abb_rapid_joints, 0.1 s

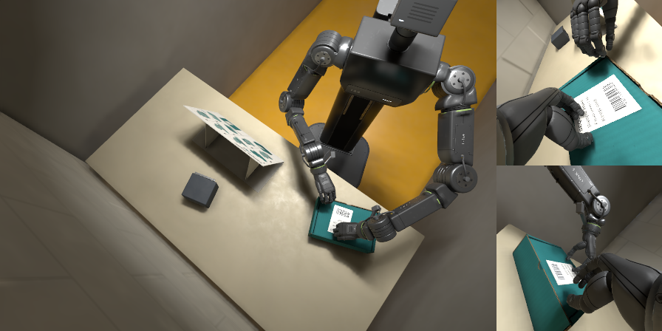R joints 8 18 -30 115 28 -48 -5, 476 -10 119, 31 32 -89, 67 59 45, 19, tips 13 23 104, 17 54 105, 4 54 106, -10 55 102, -23 57 92. L joints 64 27 -74 69 -95 62 140, 574 91 96, -3 15 -99, -26 95 15, 31, tips 12 -17 104, 17 -60 106, 3 -61 106, -10 -62 103, -23 -63 92. Torso joints 761. Base. Camera 835 -142 1264, -30 -18 -94, -38 92 -6
T_ROB_R: MoveAbsJ [7.8,18.4,-29.9,115.2,28.0,-48.4,-5.0], vmax, fine, tool0;
T_ROB_R: g_MoveTo 18.7;
T_ROB_R: Set_thumb [12.9,22.8,104.2];
T_ROB_R: Set_index [17.5,53.9,105.0];
T_ROB_R: Set_middle [3.6,54.4,105.6];
T_ROB_R: Set_ring [-10.5,55.2,102.2];
T_ROB_R: Set_little [-23.2,57.0,92.1];
T_ROB_L: MoveAbsJ [63.8,27.2,-74.2,69.4,-95.3,62.0,140.0], vmax, fine, tool0;
T_ROB_L: g_MoveTo 30.8;
T_ROB_L: Set_thumb [12.3,-17.3,104.2];
T_ROB_L: Set_index [17.2,-60.0,105.8];
T_ROB_L: Set_middle [3.0,-61.3,105.5];
T_ROB_L: Set_ring [-10.4,-61.9,102.5];
T_ROB_L: Set_little [-22.9,-62.6,92.2];
Set_torso [760.9];
Set_base [0.0,0.0,0.0];

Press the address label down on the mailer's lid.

T_ROB_R: MoveAbsJ [15.7,14.4,-29.5,111.4,23.0,-64.1,0.6], vmax, fine, tool0;
T_ROB_R: g_MoveTo 20.9;
T_ROB_R: Set_thumb [12.5,22.5,104.2];
T_ROB_R: Set_index [17.5,55.7,105.0];
T_ROB_R: Set_middle [3.6,55.9,104.6];
T_ROB_R: Set_ring [-10.5,55.8,102.2];
T_ROB_R: Set_little [-23.2,58.0,92.1];
T_ROB_L: MoveAbsJ [63.4,26.3,-74.9,67.8,-95.8,61.9,139.5], vmax, fine, tool0;
T_ROB_L: g_MoveTo 39.6;
T_ROB_L: Set_thumb [12.4,-16.6,104.2];
T_ROB_L: Set_index [17.2,-71.2,106.8];
T_ROB_L: Set_middle [2.8,-68.1,107.6];
T_ROB_L: Set_little [-22.8,-62.8,92.2];
Set_torso [759.9];
